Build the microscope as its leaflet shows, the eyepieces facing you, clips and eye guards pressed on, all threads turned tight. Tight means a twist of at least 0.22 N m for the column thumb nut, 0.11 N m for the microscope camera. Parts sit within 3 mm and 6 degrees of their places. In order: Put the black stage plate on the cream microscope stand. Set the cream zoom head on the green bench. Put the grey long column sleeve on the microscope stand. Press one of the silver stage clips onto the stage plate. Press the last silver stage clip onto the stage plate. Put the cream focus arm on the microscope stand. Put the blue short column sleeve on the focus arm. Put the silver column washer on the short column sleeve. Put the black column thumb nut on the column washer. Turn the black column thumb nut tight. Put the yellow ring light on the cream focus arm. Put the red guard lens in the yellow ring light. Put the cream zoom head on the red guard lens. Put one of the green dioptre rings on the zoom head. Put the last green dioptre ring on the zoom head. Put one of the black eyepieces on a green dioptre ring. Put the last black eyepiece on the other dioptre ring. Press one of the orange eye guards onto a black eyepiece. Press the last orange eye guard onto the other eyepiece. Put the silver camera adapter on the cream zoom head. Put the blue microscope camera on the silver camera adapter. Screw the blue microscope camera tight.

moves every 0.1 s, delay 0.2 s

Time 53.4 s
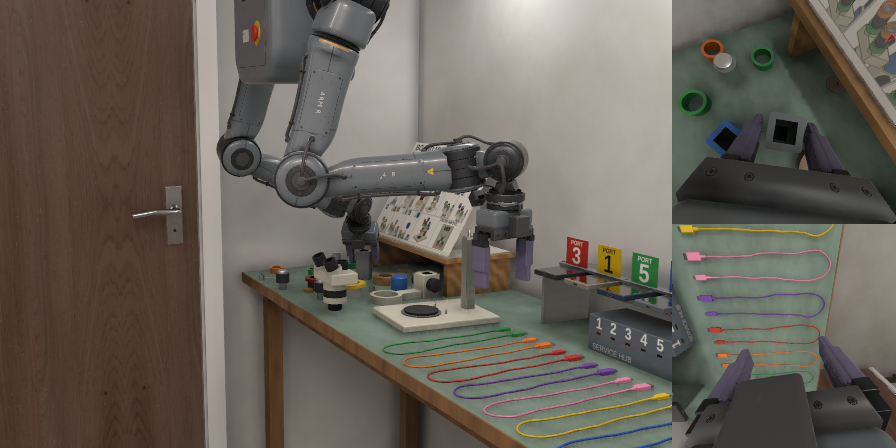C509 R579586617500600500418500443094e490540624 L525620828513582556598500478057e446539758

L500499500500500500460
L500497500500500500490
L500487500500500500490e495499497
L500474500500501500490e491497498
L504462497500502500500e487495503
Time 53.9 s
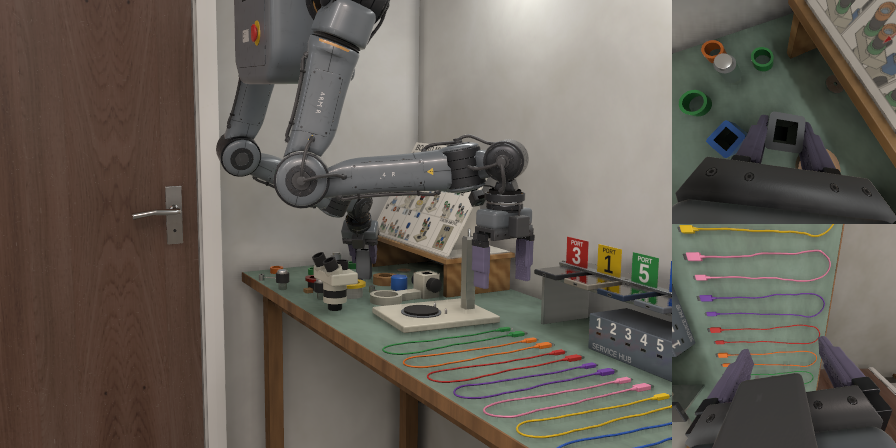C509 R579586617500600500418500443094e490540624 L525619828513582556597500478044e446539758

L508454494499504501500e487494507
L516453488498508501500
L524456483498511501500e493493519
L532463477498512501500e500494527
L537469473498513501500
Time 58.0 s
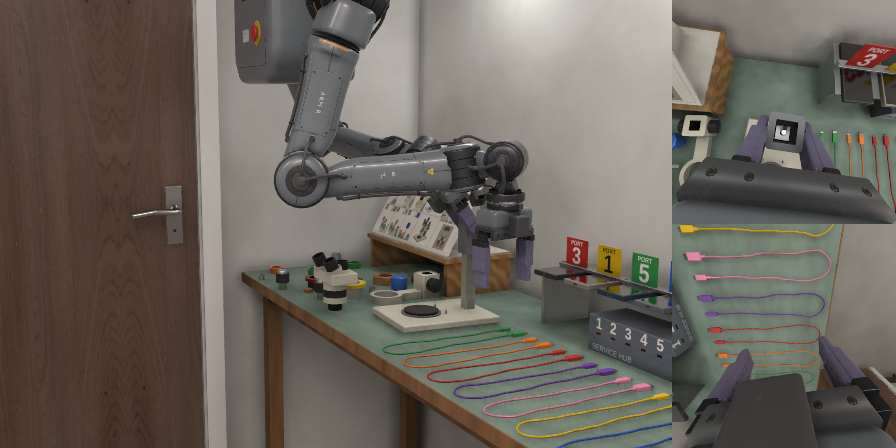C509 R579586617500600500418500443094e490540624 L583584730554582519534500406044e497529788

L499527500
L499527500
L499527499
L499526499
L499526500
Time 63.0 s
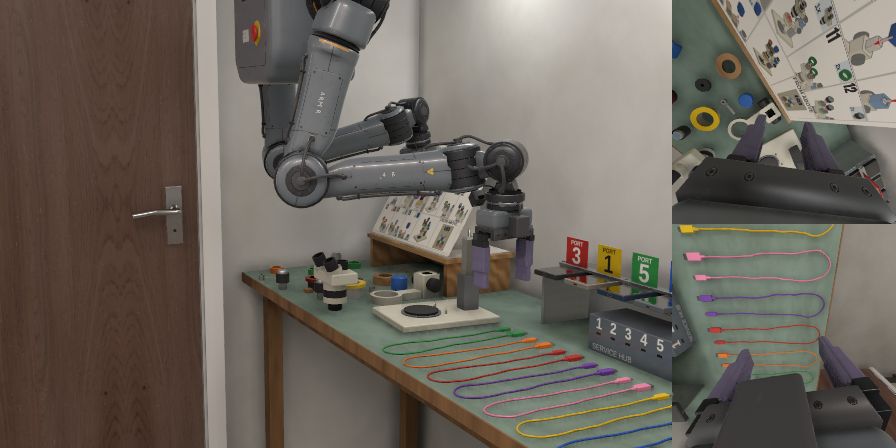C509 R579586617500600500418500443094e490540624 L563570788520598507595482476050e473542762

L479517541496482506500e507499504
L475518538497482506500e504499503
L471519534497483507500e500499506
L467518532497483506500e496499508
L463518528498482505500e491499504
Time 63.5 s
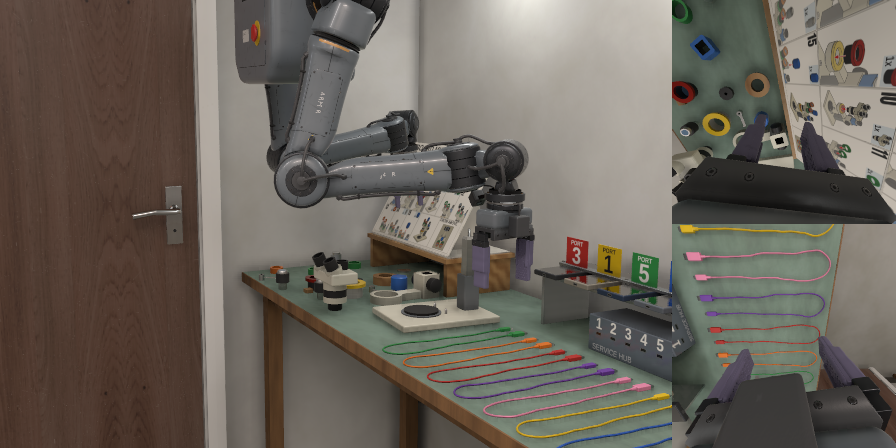C509 R579586617500600500418500443094e490540624 L552580811507600502599493510050e477542761

L459519523499482504500e488500498
L456519517499482502500e485502492
L454518513500482500500e485503486
L452518509501482500500
L451517505500482501500
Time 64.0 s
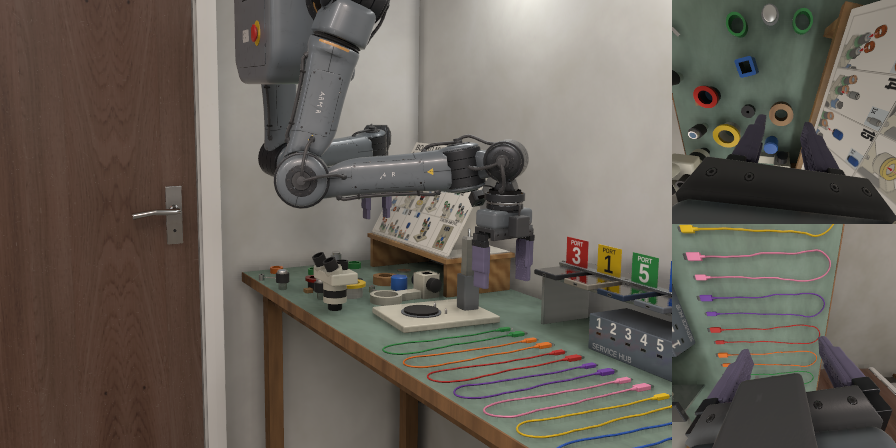C509 R579586617500600500418500443094e490541624 L530590824500600499590500543050e473543761

L451516501500481501500
L450515498500481500500
L450515496500482500500
L450515497501482501500
L450515498501481501500
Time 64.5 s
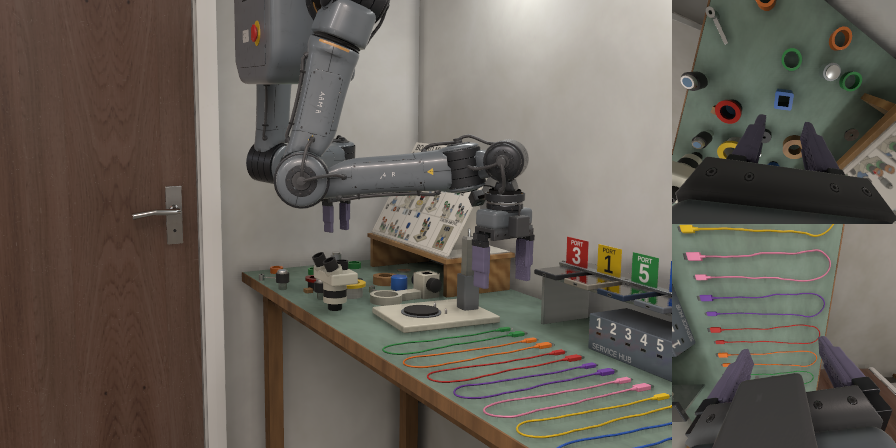C509 R579586617500600500418500443094e490541624 L502599825501600499569500572050e467544749

L450515497500482500500
L451516497500483500500
L451517497500485501500
L451519497500488501500
L454521498500492501500
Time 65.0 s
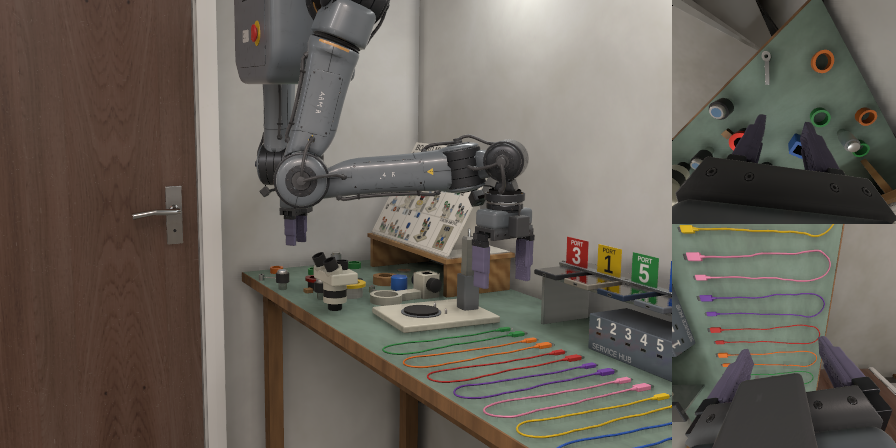C509 R579586617500600500418500443094e490541624 L474608824501600500541500591050e472544739

L462524498500495501500e515499506
L472525498500497500500e511499507
L485523499
L496519501
L500510501
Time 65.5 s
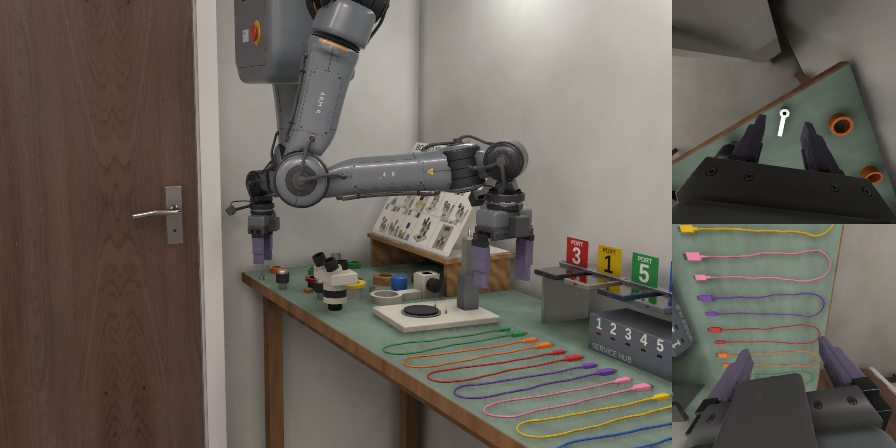C509 R579586617500600500418500443094e490540624 L453620822501600499529501596050e481543741

hold
hold
hold
L500507501500500500483
L500513501
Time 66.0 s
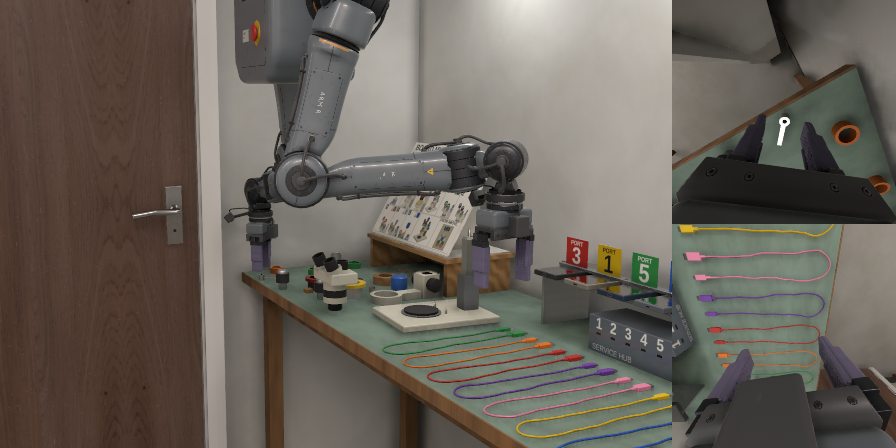C509 R579586617500600500418500443094e490540624 L453624822500600500529500596050e483543743

L500512501
L500510500
hold
hold
L500500501
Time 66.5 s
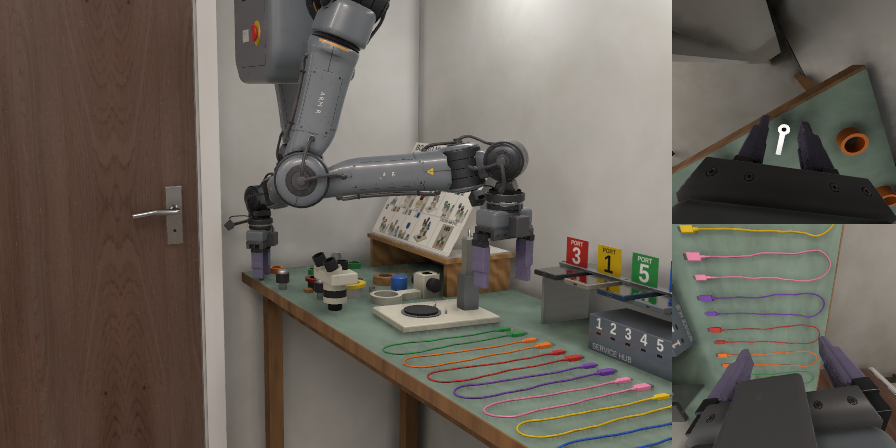C509 R579586617500600500418500443094e490540624 L453630822500600499529500596034e484543745

hold
hold
hold
L500500500500500500467
hold
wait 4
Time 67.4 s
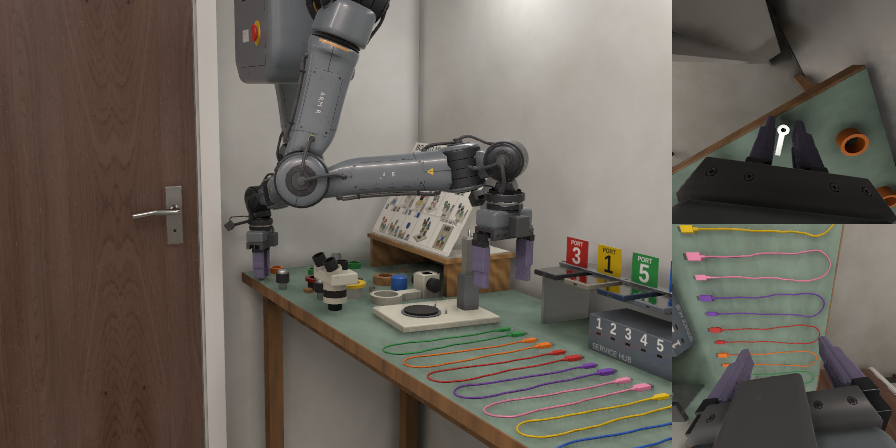C509 R579586617500600500418500443094e490540624 L453630823500600500529500596019e484543746

L502495501
L506486502
L516482505501503501500
L529485508500508500500
L537488509499512500500
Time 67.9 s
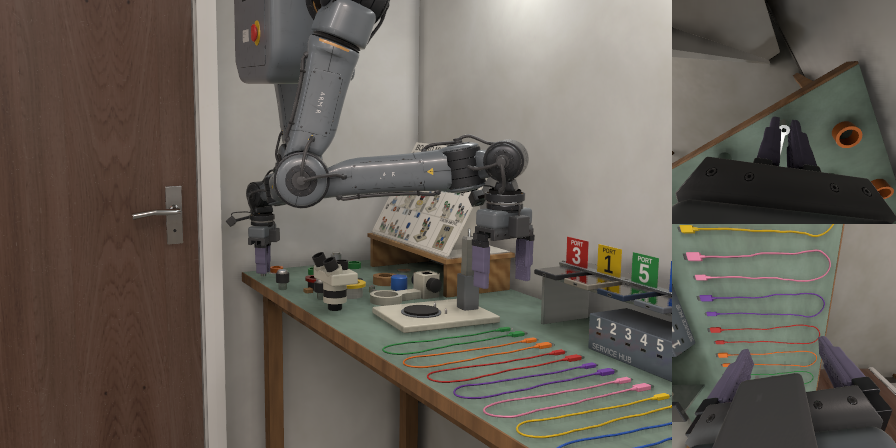C509 R579586617500600500418500443094e490540624 L455626824500600500530500596015e484543744

L536488511500515500500
L534489510500517499500
L533489509500518499500
L534489507500518500500
L534489505500518500500
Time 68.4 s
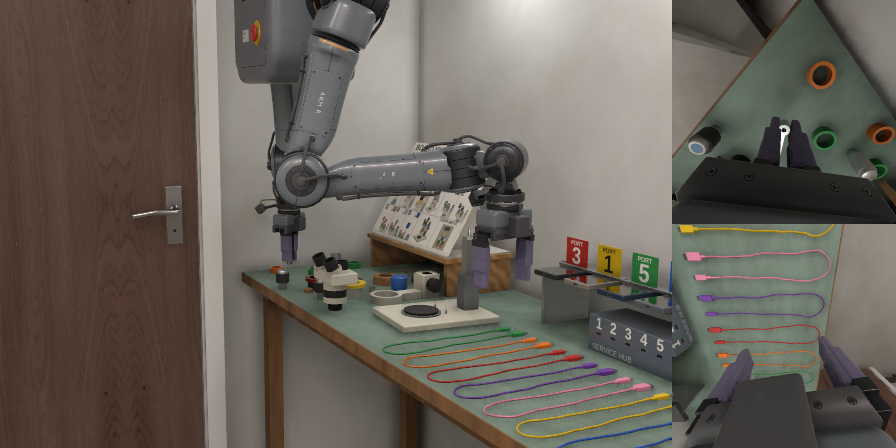C509 R579586617500600500418500443094e490540624 L474619828500600500554500584015e479544742

L535489504500518499500
L535489502500518499500
L534489500500517500500
L534488498500517500500
L535488497500518499500
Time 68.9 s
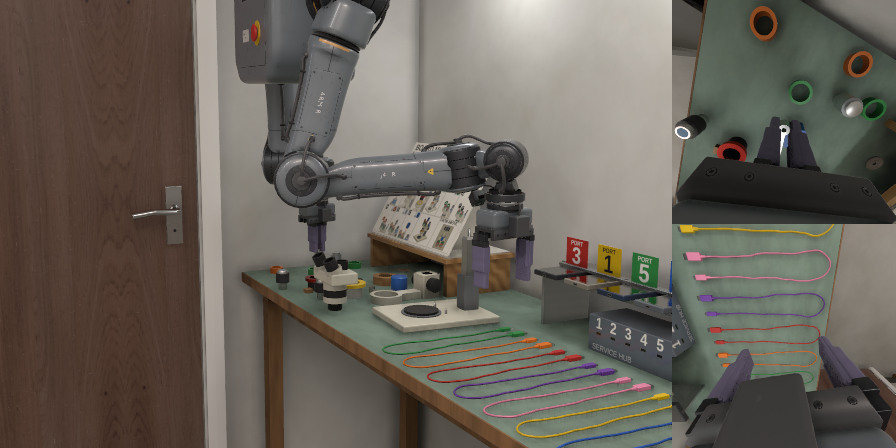C509 R579586617500600500418500443094e490540624 L493613830500600500580500561015e475544744

L534489494500518499500
L534489493500517500500
L533489491500517500500
L534489490500518500500
L535489489500518500500
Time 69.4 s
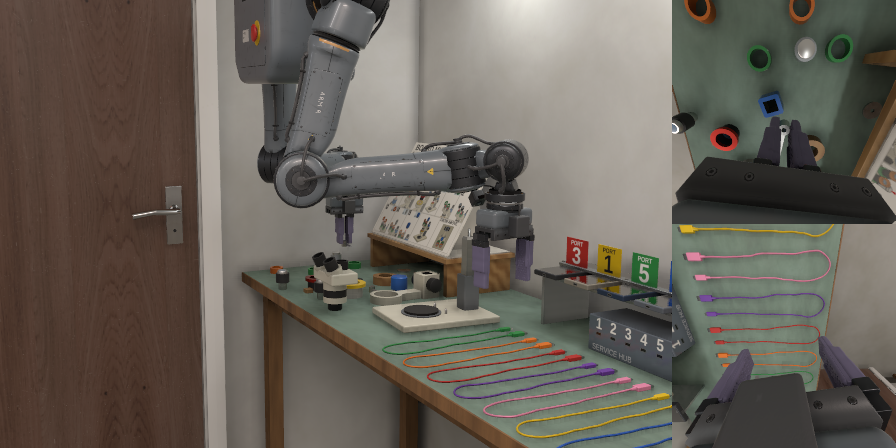C509 R579586617500600500418500443094e490540624 L512606827499600500595501531015e473544747

L535489489499514499500
L535489489499509499500
L526492491500505500500
L511497496
hold
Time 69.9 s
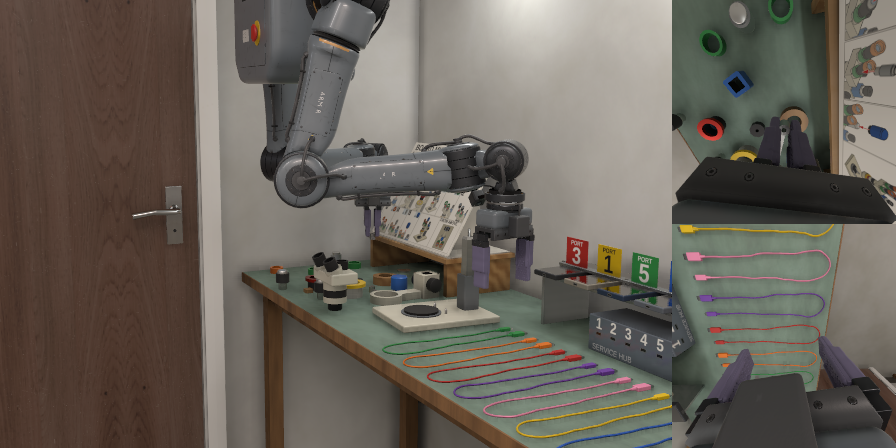C509 R579586617500600500418500443094e490540624 L531600821500600500600500505015e475544750

L500500500
hold
hold
B499500499
B493498493
B483495481
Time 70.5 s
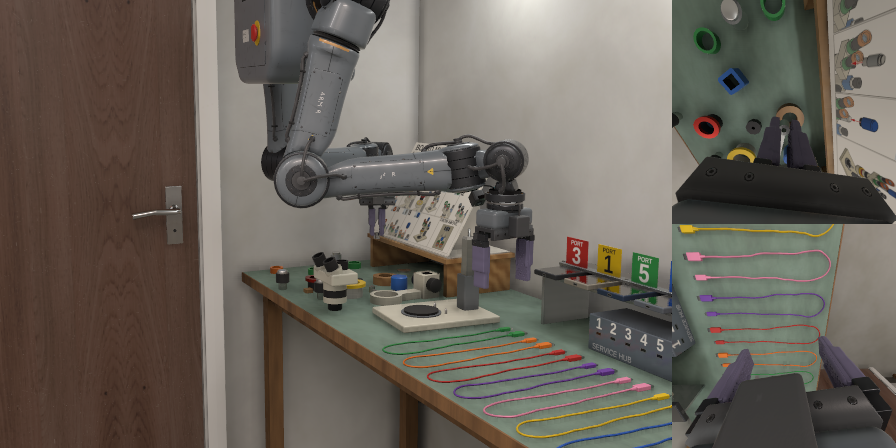C509 R579586617500600500418500443094e490540624 L533600821500600500600500505015e475544751

B470492468
B458490457
B449488447
B444487441
B441487437
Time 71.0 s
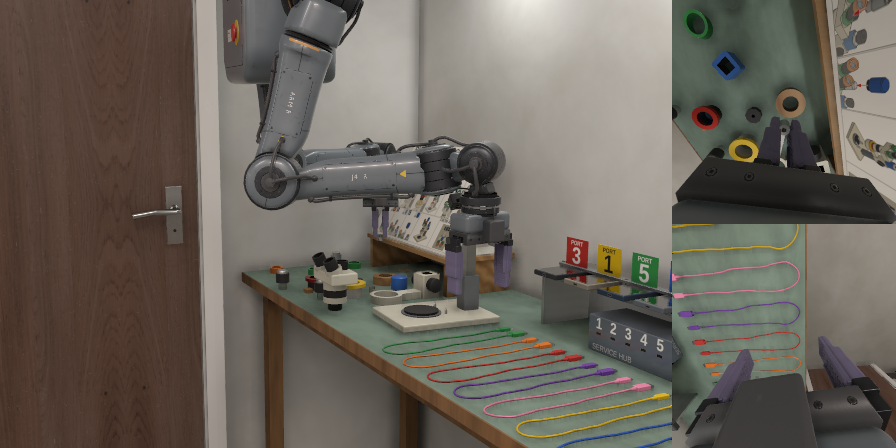C509 R563586602500600500413500451094e474540617 L535600809500600500600500496015e471544745

B440487436
B442487439
B447488444
B455489452
B466491463
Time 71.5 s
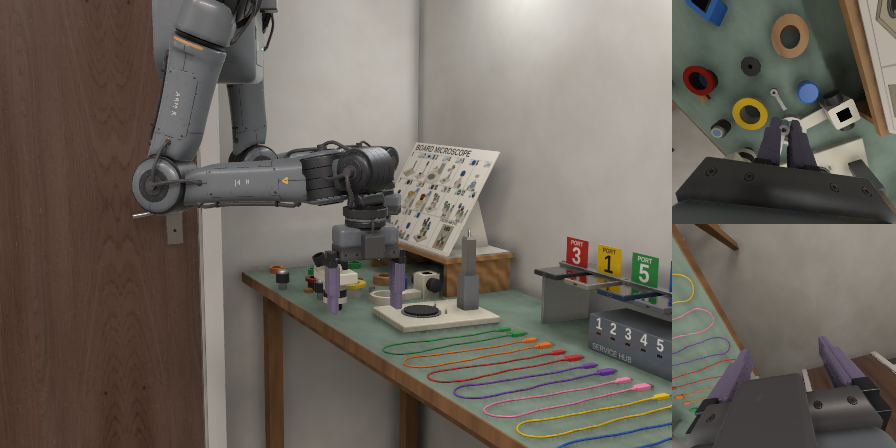C509 R511586570500600500404500472094e430540606 L533600778499600500596501472015e456544731

B477494475
B489498488
hold
hold
hold
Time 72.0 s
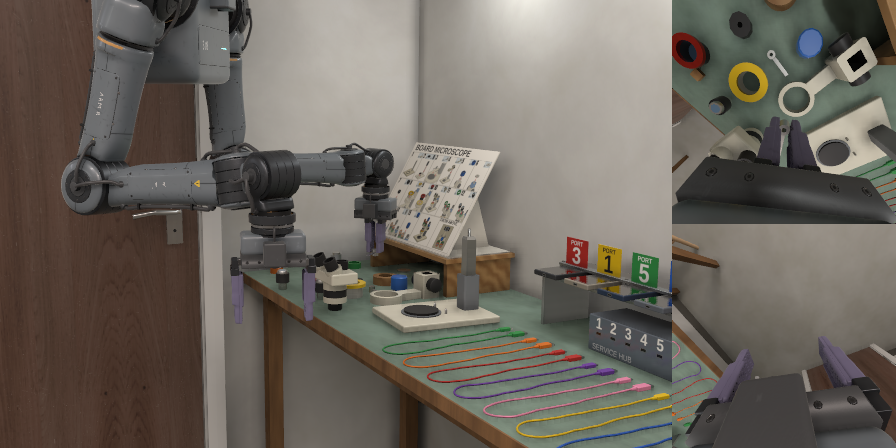C509 R481586558500600500401500485094e405540604 L529600761500600500592501460015e447544724

hold
hold
hold
L503504483500505500500
L505509466500510500500
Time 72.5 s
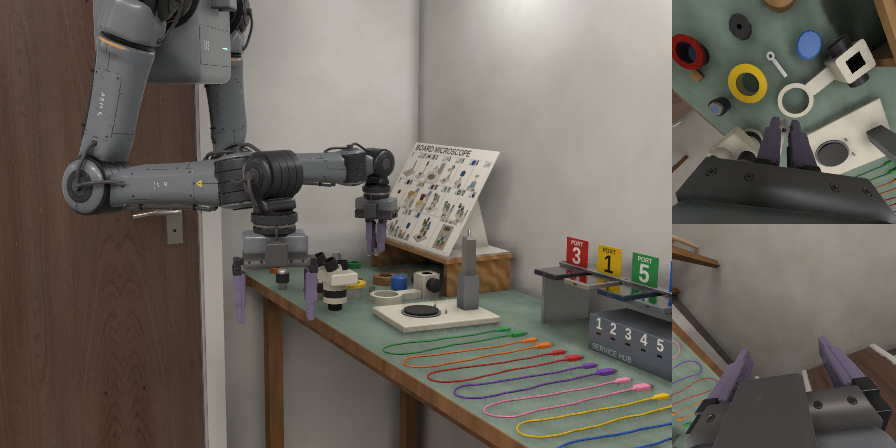C509 R482586559500600500401500485094e406540604 L530600762500600500592500461015e448544725

L506511461500514500500
L506511465500516500500
L509511468500517500500
L513512469499518500500
L519512473499518500500
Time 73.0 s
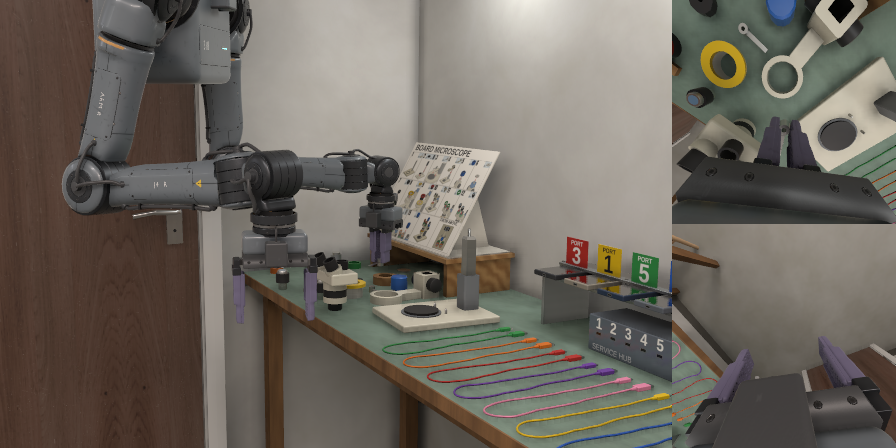C509 R482586559500600500401500485094e405540604 L532604747499600501582501443015e445544722

L524512478500517500500
L529511484500517499500
L532511489499517499500
L534510492499517500500e535493509
L534509495500517500500
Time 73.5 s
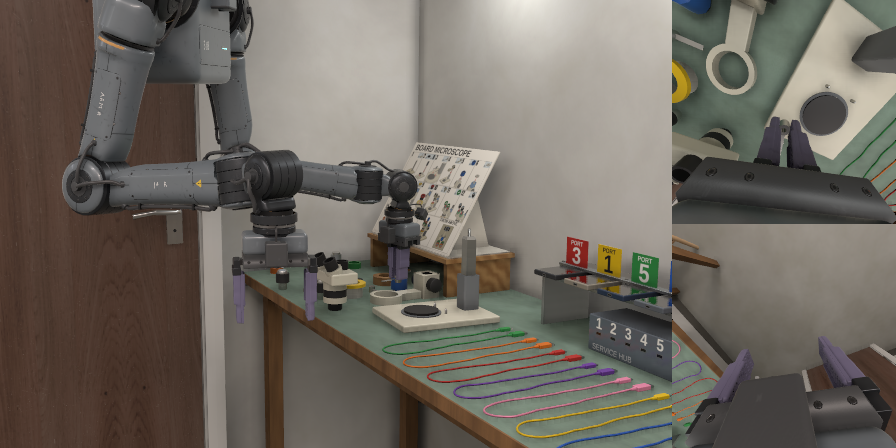C509 R482586559500600500401500485094e405540604 L543611733500600501559501419015e454543722

L532509497500513499500
L528510496499508499500
L517511498500504500500
L506512500
L500508500
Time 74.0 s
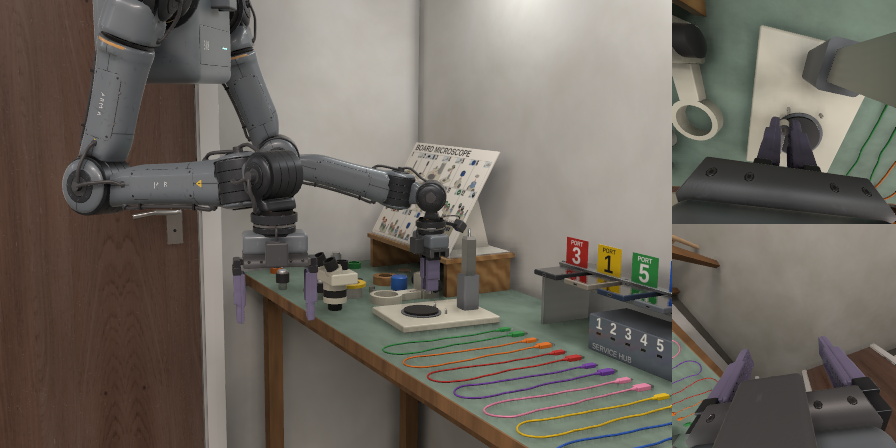C509 R482586559500600500401500485094e405540604 L561617730500600500535500406015e474538726

hold
hold
hold
L499501500
L500502500
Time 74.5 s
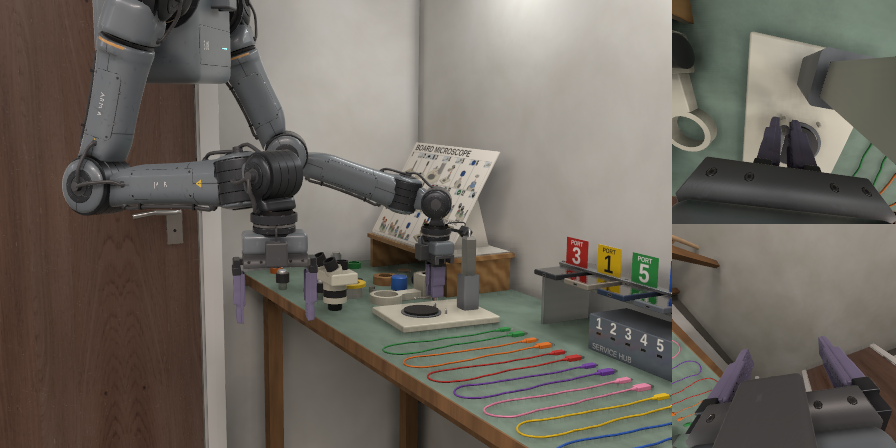C509 R482586559500600500401500485094e405540604 L562620730500600500534500406015e477537727

L501504501
L502504501
L501505500
L500505500
L500505500
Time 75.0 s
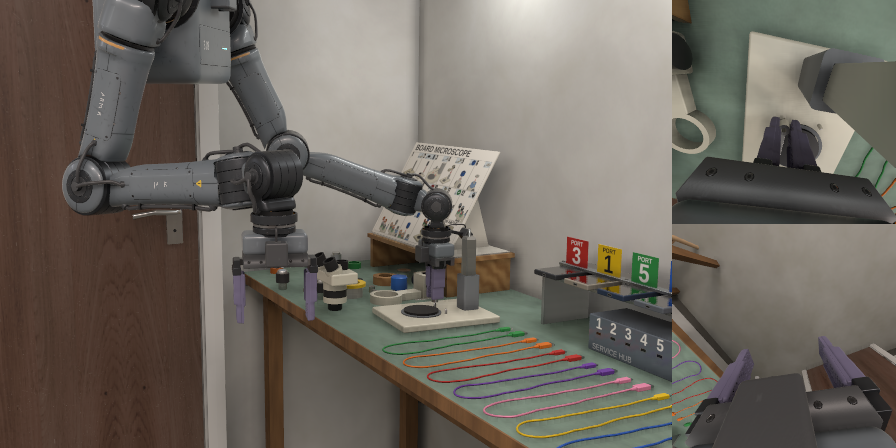C509 R482586559500600500401500485094e405540604 L563622730500600500534500406015e478536727

L500505500
L500505500
L500505500
L500504500
L500505500
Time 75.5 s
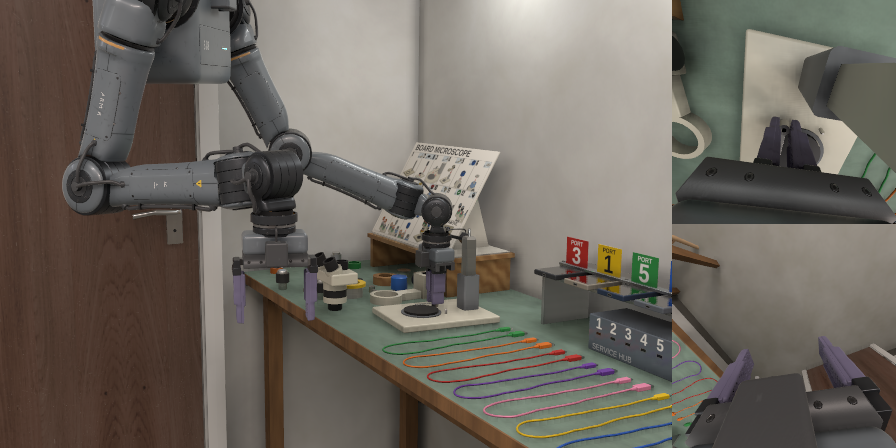C509 R482586559500600500401500485094e405540604 L563625730500600500534500406015e479536727

L500507500
L500508500
L500509500
L500510500
hold
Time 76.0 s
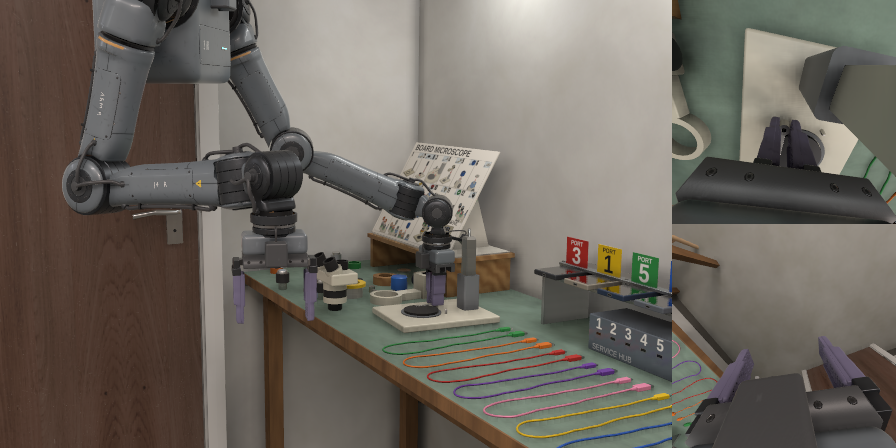C509 R482587559500600500401500485094e405540604 L563625730499600500534501406015e480535727

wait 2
L500507500
L500504500
L500501500
L500499500
L500498500
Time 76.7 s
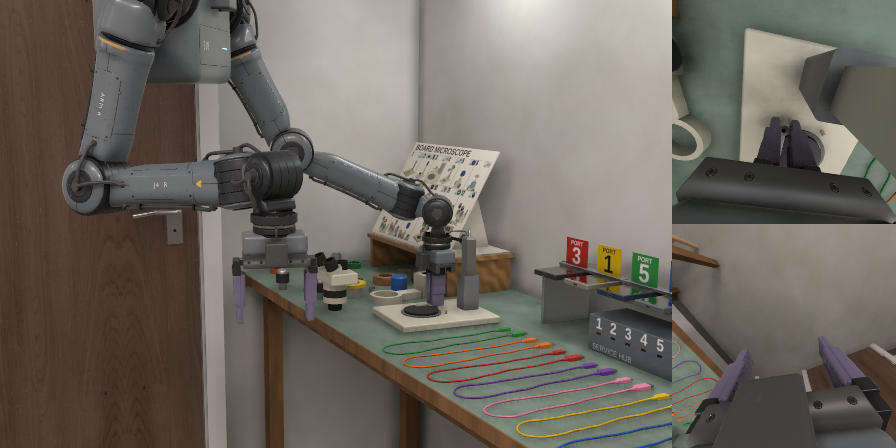C509 R482587559500600500401500485094e405540604 L563625730499600500534501406015e480535728

hold
hold
L500500500
hold
hold
hold
L500500500500500500518
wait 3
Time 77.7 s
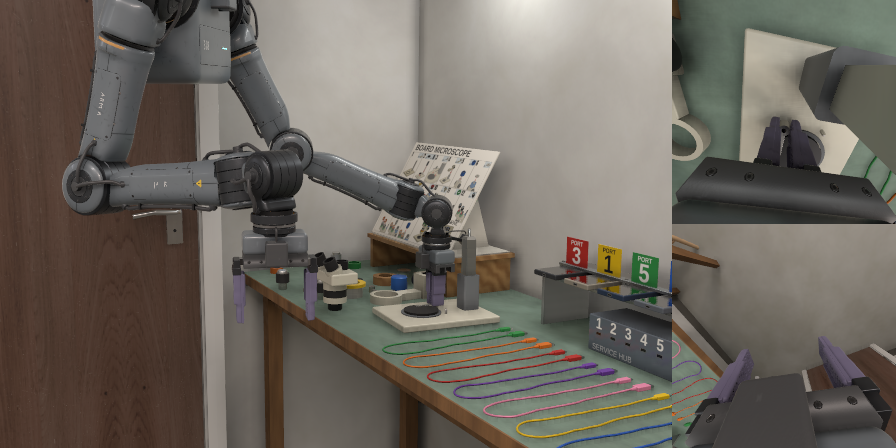C509 R482586559500600500401500485094e405540604 L563625730499600500534501406015e480535728

hold
hold
L500495500
L500482500
L498475503500496500500
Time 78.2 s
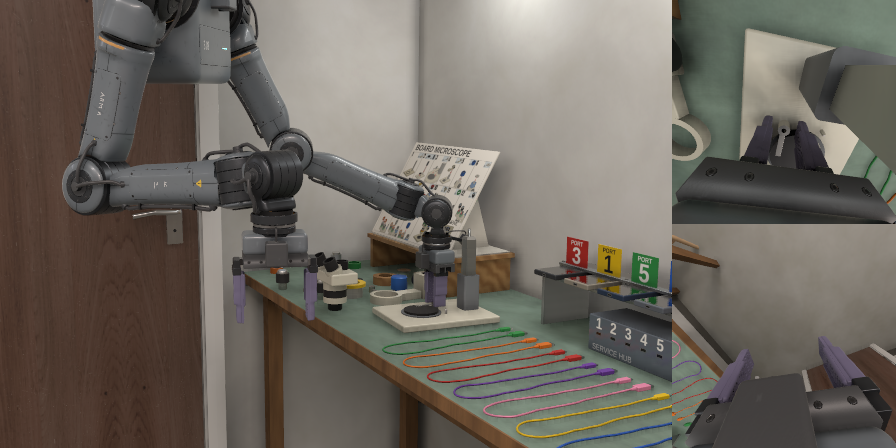C509 R482586559500600500401500485094e405540604 L563625730499600500534501406033e480535728

L494478509500489500500
L491484513500484500500
L492491513500482500500
L494495510500481500500
L495496508500481500500
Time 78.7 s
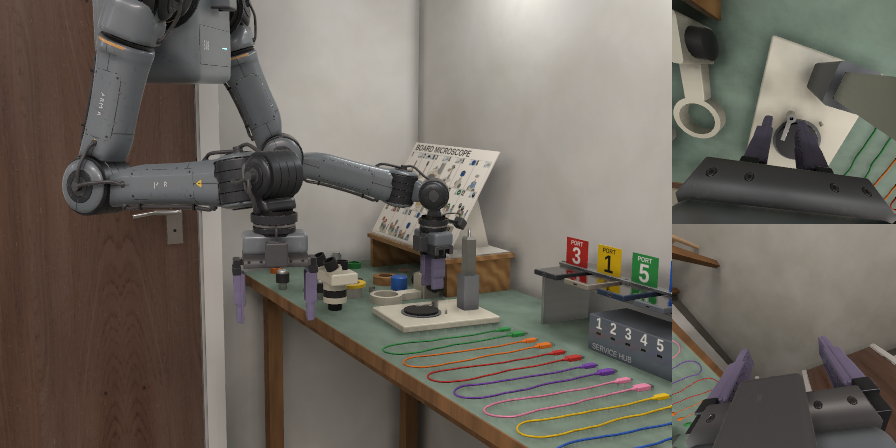C509 R482586559500600500401500485094e405540604 L561615733500600500547500412033e473538727

L495497508500481500500
L495498508500481500500
L495498507500482500500
L496498507500482500500
L496498507500481500500
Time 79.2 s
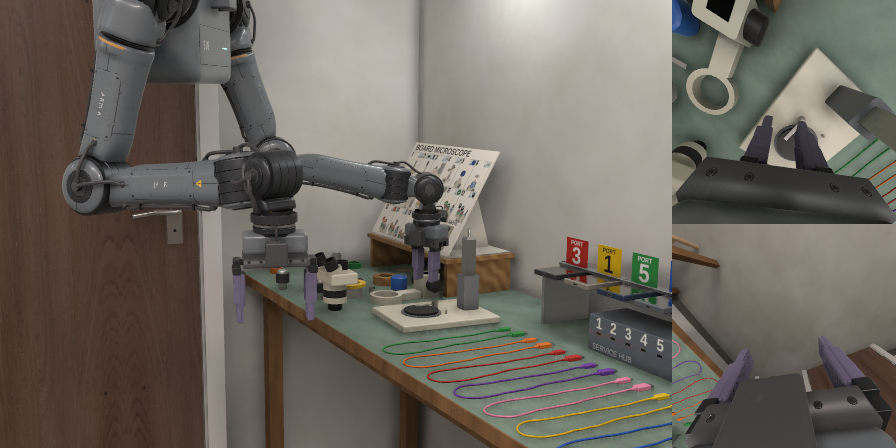C509 R482586559500600500401500485094e405540604 L558613738500600500576500435033e470540726

L496498507500481500500
L495498507500481501500
L495498508500481501500
L496499508500482500500
L495499507500482500500
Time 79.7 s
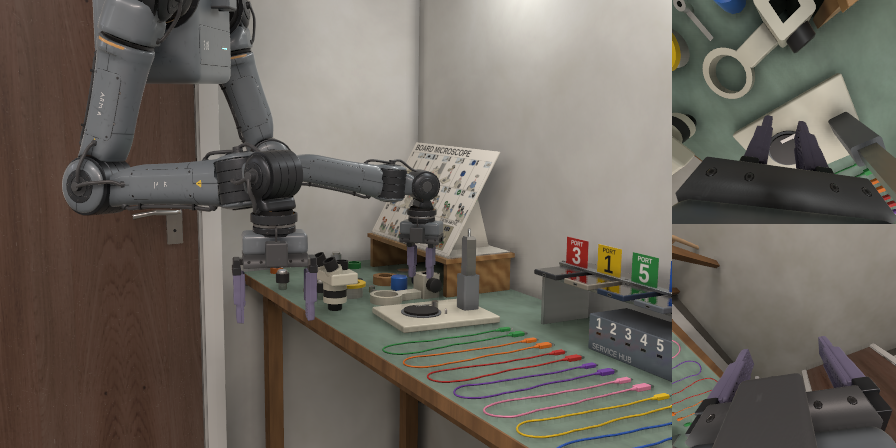C509 R482586559500600500401500485094e405540604 L555612742500600500594500466033e468540725

L495499507501481500500
L496498507501481500500
L496498508500482500500
L496499508500482500500
L495499507500481500500
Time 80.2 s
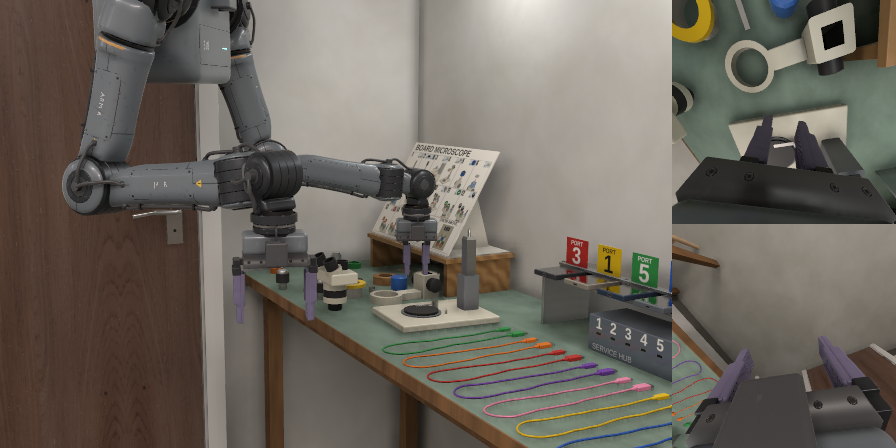C509 R482586559500600500401500485094e405540604 L553611746500600500600500502033e466541724

L495499507500481500500
L495499507500482500500
L496499507500482500500
L495499507500481500500
L495499508500481500500
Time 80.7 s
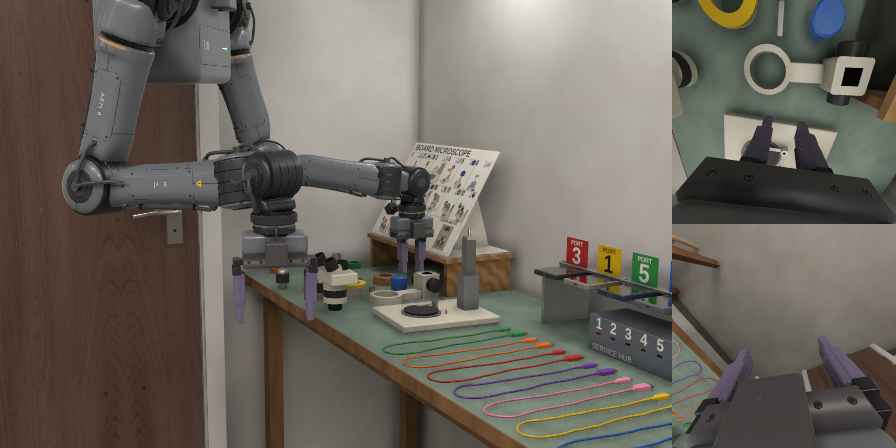C509 R482586559500600500401500485094e405540604 L550610751500600500593500537033e466541724

L495499508500481501500
L496499507500481501500
L496499507500482500500
L496499507500482500500
L495500507500481500500
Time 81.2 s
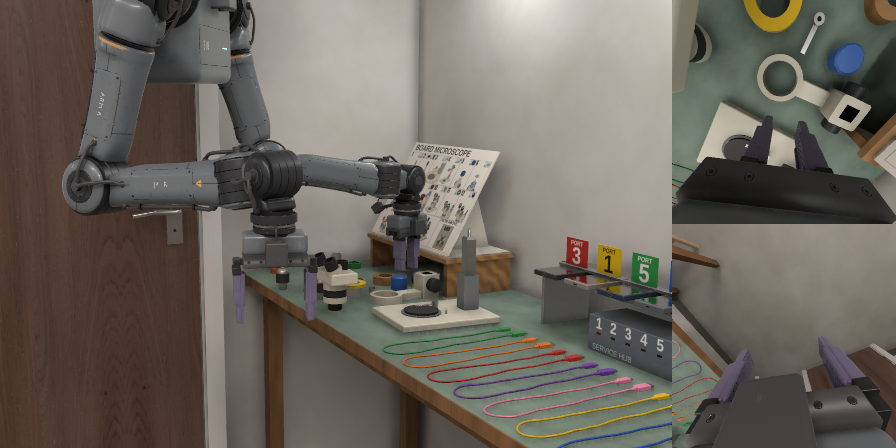C509 R482586559500600500401500485094e405540604 L548609755500600500573500568033e466541724

L496499508500481500500
L496499508500481500500
L496499508501482500500
L495500507501482500500
L495500507500481500500
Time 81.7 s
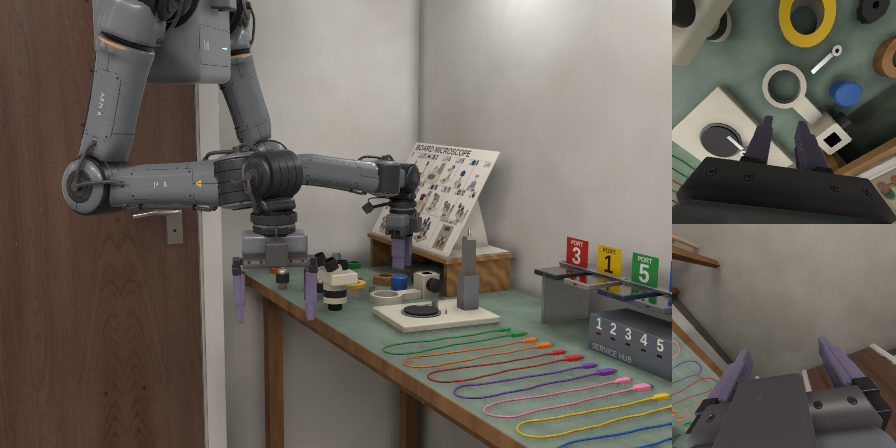C509 R482586559500600500401500485094e405540604 L545609759500600500544500590033e466541724

L495499507500481500500
L496499508500481500500
L495500508500481501500
L495500507500482501500e508498500
L495500508500482500500e507498499
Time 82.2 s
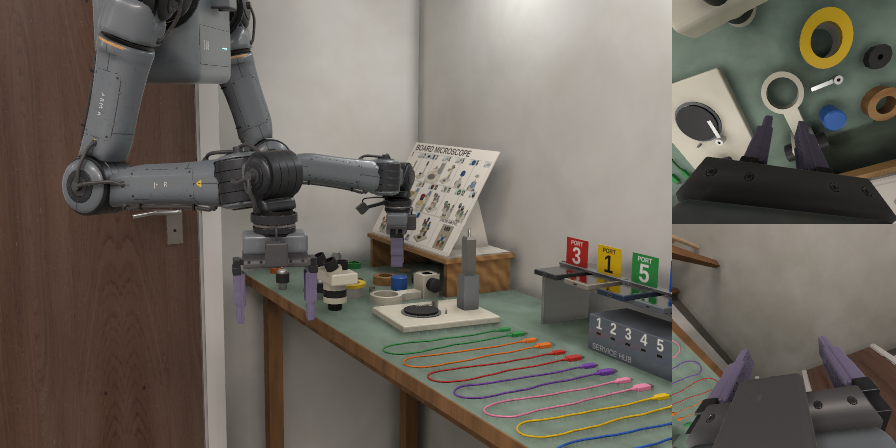C509 R482586559500600500401500485094e405540604 L543609763500600500509500600033e467541724

L496500507500481500500
L495500507500481500500
L496500508500481500500
L496500507500482500500
L496500508500482500500
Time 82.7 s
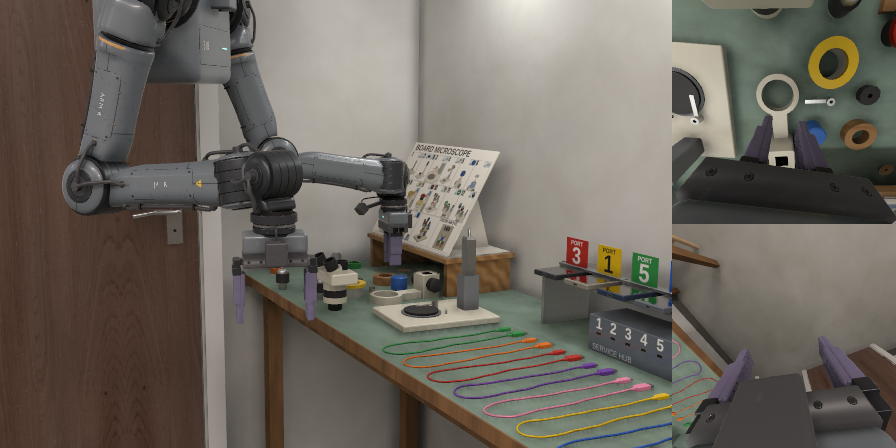C509 R482586559500600500401500485094e405540604 L540609767500600500473500596033e470540723

L495501508500481500500
L495501507500481500500
L495500507500481501500
L496500508500481501500
L496501508500482500500
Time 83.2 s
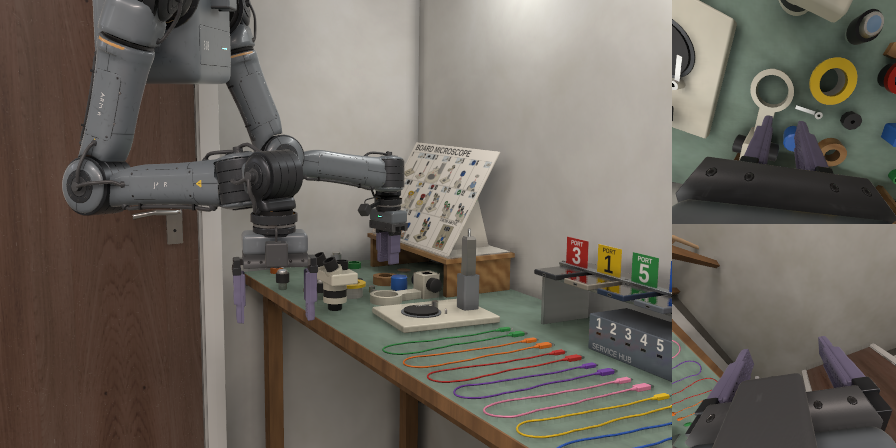C509 R482586559500600500401500485094e405540604 L537609771500600500440500580033e473539723

L495502507500482500500
L495501507500481500500
L496501507501481500500
L496502507500482500500
L495503507500482500500
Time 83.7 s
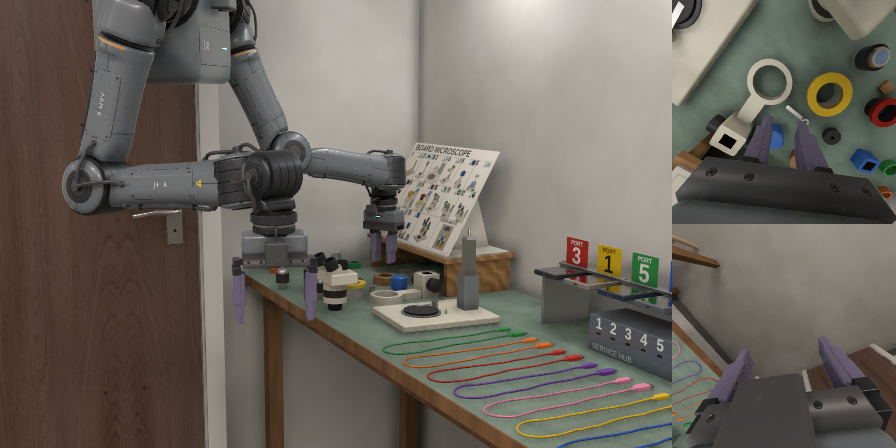C509 R482586559500600500401500485094e405540604 L535609776500600500416500554033e477537723

L495502508500481500500
L496502506500481500500
L496503507500481501500
L495504507500481501500
L496503507500482500500
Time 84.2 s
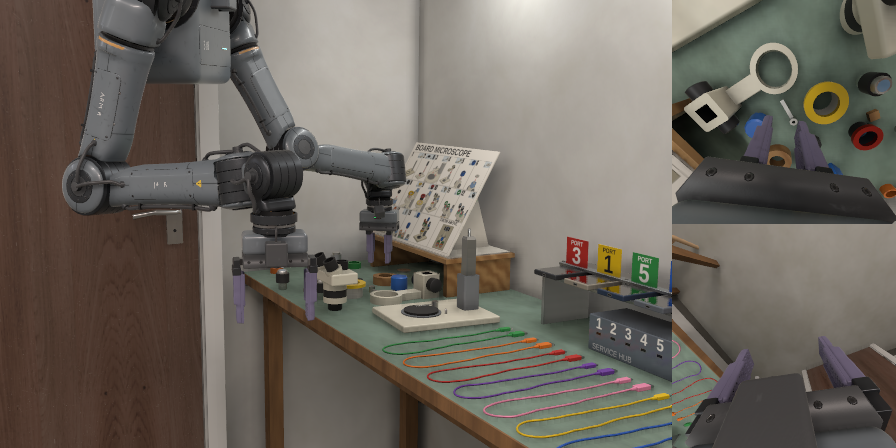C509 R482586559500600500401500485094e405540604 L532611780500600500402500520033e481535722

L496504506500482500500
L496506506501481500500
L496507507501481500500
L495510508500482500500
L495515509500482500500
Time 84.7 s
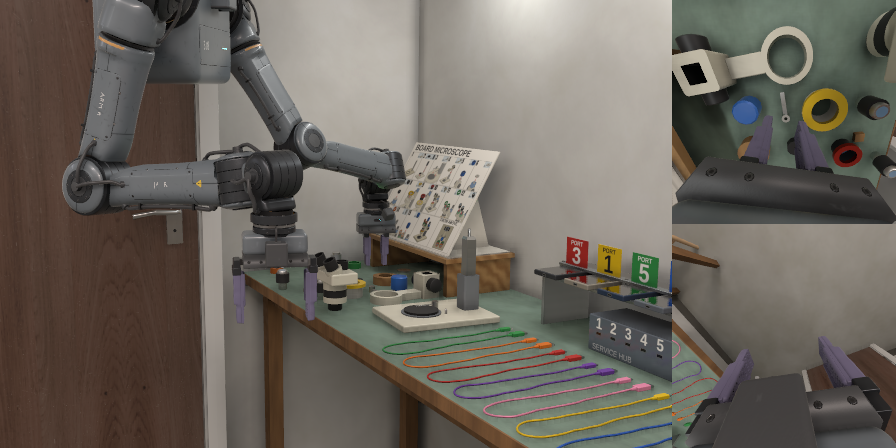C509 R482586559500600500401500485094e405540604 L530613783500600500401500484033e485533722

L496519507500485500500
L498520502500491500500
L499517500
L500509500
hold
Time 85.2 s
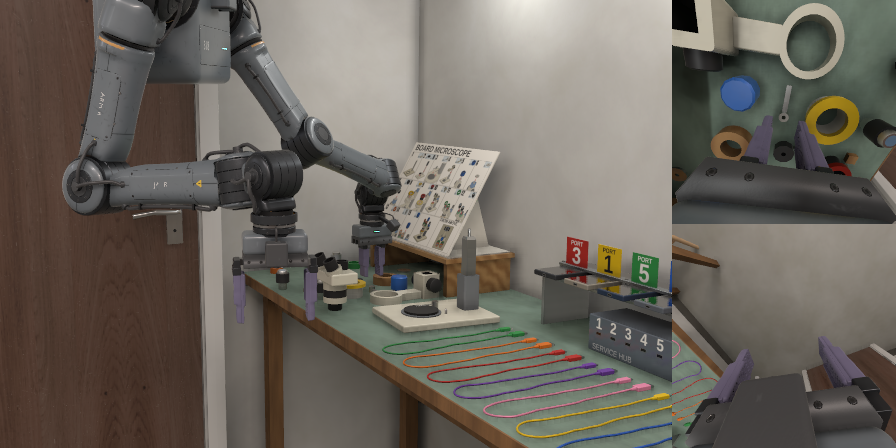C509 R482586559500600500401500485094e405540604 L528622787500600500410500456033e489531724

hold
L500500500
L500503500
L500508500
L500512500
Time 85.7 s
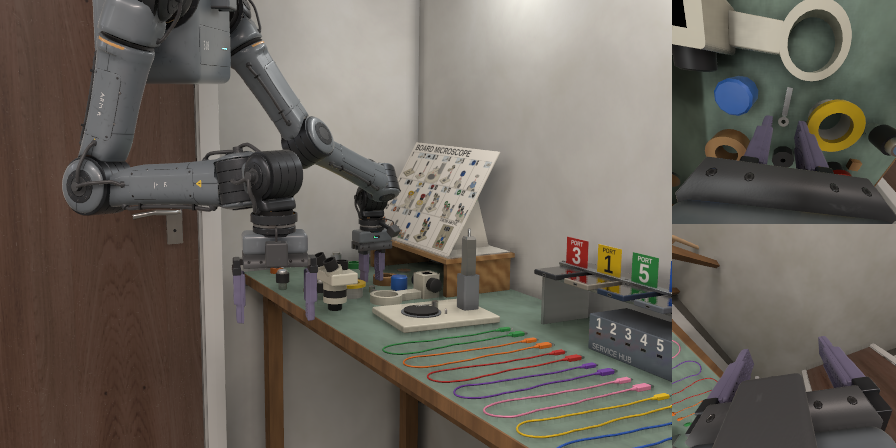C509 R482586559500600500401500485094e405540604 L528624787500600500410500456033e489531724

L500512500
L501509500
hold
hold
hold
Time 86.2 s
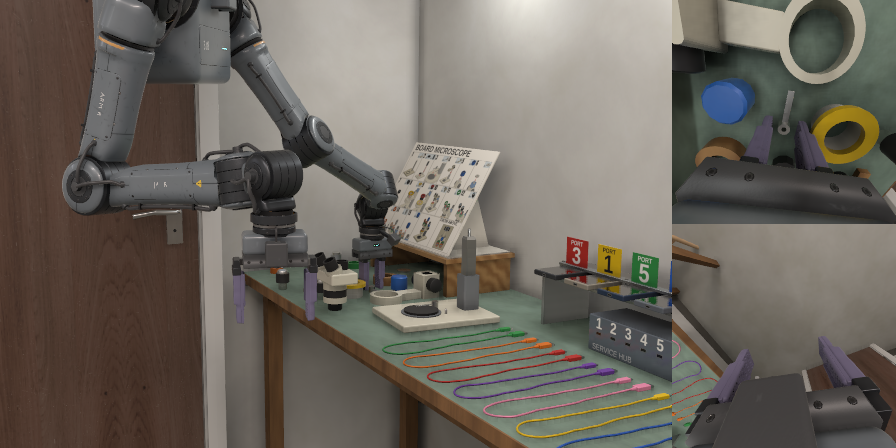C509 R482586559500600500401500485094e405540604 L528630787500600500410500456033e489530726

L499500499500500500467
hold
L500500500
hold
hold
hold
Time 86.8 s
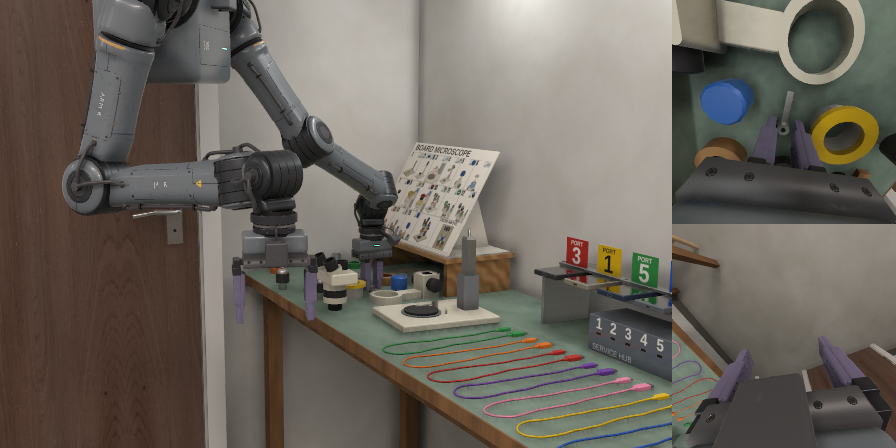C509 R482586559500600500401500485094e405540604 L528630787500600500410500456017e489530726

hold
L500491500
L500479499500501500500
L504471492500505500500
L509469484500510500500
L513475479500515500500
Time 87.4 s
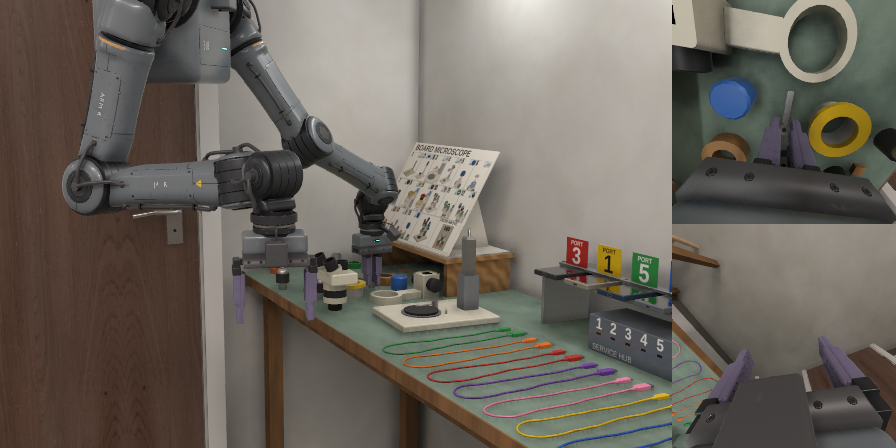C509 R482586559500600500401500485094e405540604 L528625786500600500410500457015e489531724

L513484477500517501500
L513490477500518501500
L513492476499518500500
L513494476499518500500
L514496476500518500500
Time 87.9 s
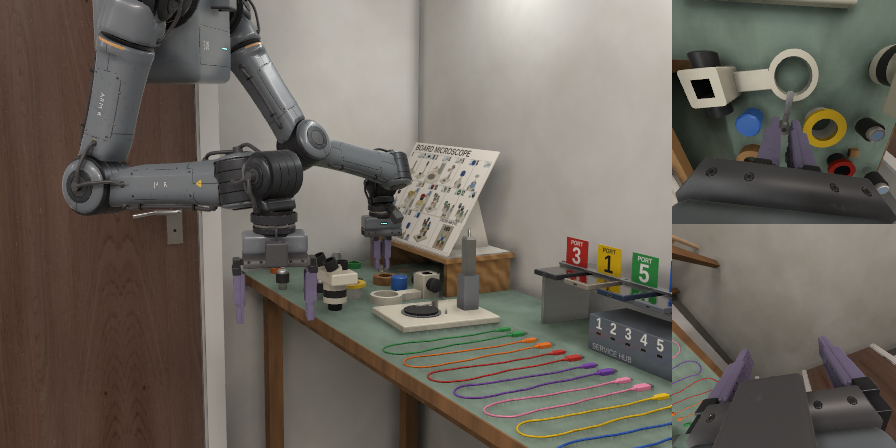C509 R482586559500600500401500485094e405540604 L534613776500600500402500483015e487532717

L514497476500518500500
L514497475500518500500
L514498476500517500500
L514499476500517500500
L514500475500518500500
